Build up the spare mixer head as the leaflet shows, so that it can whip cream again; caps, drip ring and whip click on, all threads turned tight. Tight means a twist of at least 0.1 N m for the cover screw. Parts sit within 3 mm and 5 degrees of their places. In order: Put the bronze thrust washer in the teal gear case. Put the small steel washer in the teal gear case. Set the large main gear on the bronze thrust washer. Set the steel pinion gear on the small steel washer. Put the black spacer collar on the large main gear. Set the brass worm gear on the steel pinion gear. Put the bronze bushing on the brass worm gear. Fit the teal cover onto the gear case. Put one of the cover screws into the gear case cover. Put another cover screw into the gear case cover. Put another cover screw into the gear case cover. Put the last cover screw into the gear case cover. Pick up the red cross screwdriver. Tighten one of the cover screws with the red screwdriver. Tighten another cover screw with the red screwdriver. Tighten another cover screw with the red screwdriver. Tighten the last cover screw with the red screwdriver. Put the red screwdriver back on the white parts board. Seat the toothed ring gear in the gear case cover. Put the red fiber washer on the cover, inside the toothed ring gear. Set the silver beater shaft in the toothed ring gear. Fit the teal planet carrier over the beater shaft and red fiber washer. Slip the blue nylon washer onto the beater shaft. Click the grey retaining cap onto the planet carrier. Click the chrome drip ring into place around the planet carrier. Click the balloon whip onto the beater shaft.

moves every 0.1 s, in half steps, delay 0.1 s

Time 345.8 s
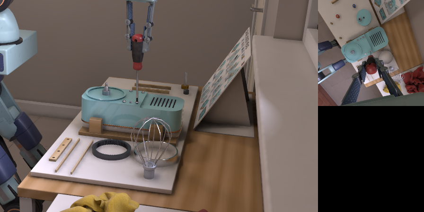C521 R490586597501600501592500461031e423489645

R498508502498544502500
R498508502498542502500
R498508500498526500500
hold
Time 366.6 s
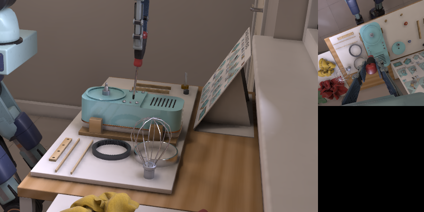C521 R491585601500600500503500600031e418486637

R502500502500396500500
R502500502502398500500
R502500502502396500500
R502500502500396498500
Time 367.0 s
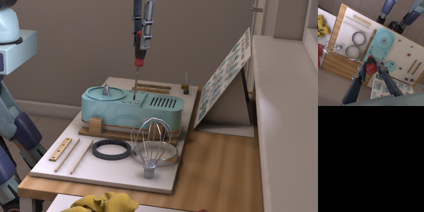C521 R492585602500600500438500579031e418486635

R502500502500396498500
R502500502502402500500
R502500500502440500500
hold
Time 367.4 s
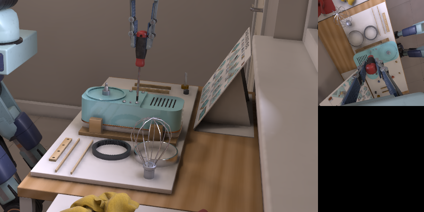C521 R492585602500600500402500518031e417486632

R500498502500498500500
hold
R500502500
R500508498
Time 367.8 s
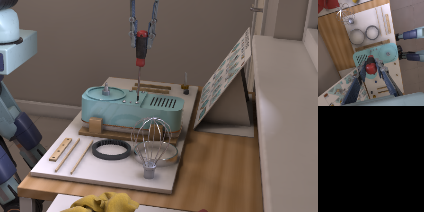C521 R492585602500600500401500514031e417486632

R498514498500502500500
R500514500500516500500
R502512500500532500500
R504510499500538500500
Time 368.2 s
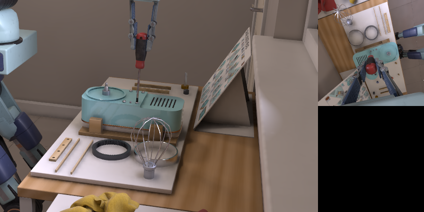C521 R492586602500600500403500523031e417486632

R503510497500540500500
R503508497500540500500
R503508497500540500500
R503508497500538500500
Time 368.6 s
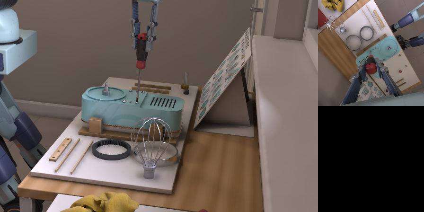C521 R493586601500600500413500550031e418487633

R501506496500538500500
R501508496498540500500
R501508496498540500500
R501508496498540500500
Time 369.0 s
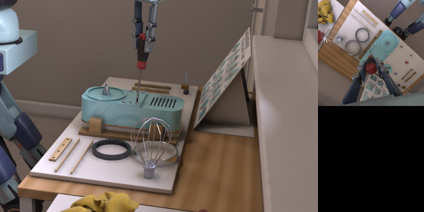C521 R494586601500600500432500573031e419487633

R501508494500540500500
R501508496498540500500
R501508496498540500500
R501508496498540500500
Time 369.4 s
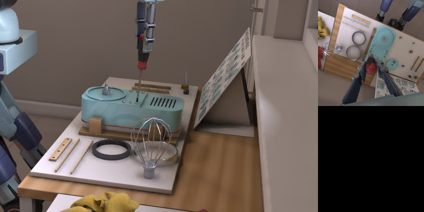C521 R494586600500600500456500590031e420487634

R499508494498540500500
R499508494498540500500
R499508494498540500500
R499508494498540500500
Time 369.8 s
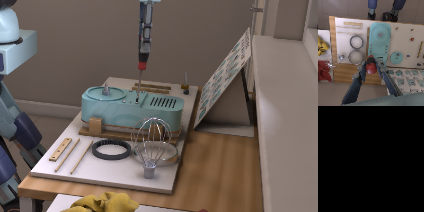C521 R494586599500600501484500599031e421488635

R499508494498538500500
R499508494498538500500
R499508494498540502500
R499508494498540502500
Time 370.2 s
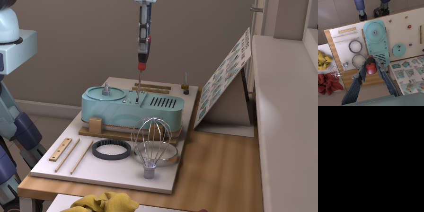C521 R494586598500600501513499599031e421488636

R497508497498540500500
R497508497498540500500
R497508497498540500500
R497508495498540502500
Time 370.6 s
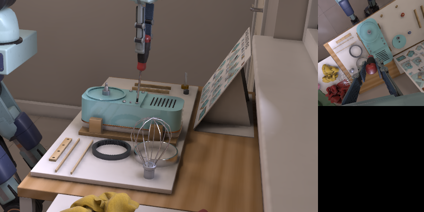C521 R494586598501600501542499591031e422488637

R497508497498540502500
R497508497498540500500
R497508497498540500500
R497508497498540500500
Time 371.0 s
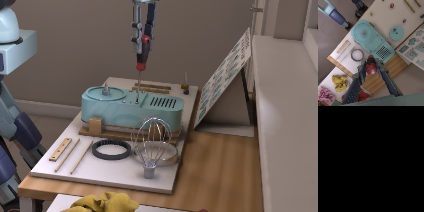C521 R493586597501600501566499575031e422488638

R497508497498540502500
R495508497498540500500
R495508497498540500500
R495508497498540500500
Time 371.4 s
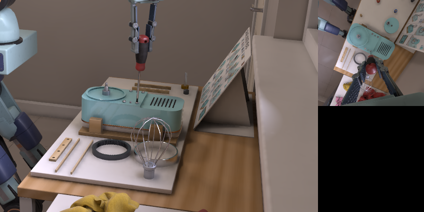C521 R492587597501600501585499552031e423488639

R496508499498540502500
R496508499498540502500
R496508499498538500500
R496508499498540500500
